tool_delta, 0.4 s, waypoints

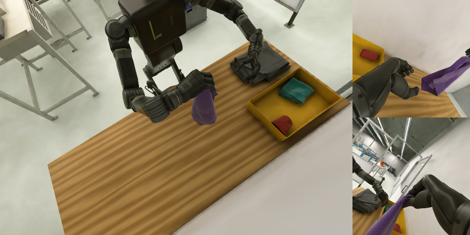R 43 517 372, 62 67 41, 56 -75 36, 0, tips 15 38 125, 20 50 126, 4 49 125, -12 46 122, -28 49 109. L 245 735 557, -82 15 -56, -57 0 82, 44, tips 15 -17 124, 21 -76 125, 4 -76 125, -13 -77 122, -27 -78 109. Base. Camera 1786, -12 91 40, 99 14 0

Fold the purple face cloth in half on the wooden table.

R504500499501512489500t503530487i499483493m501493496l500500500 L504502502498500500499t500500500i500501500m500500500r500499500l500499500 B500500500
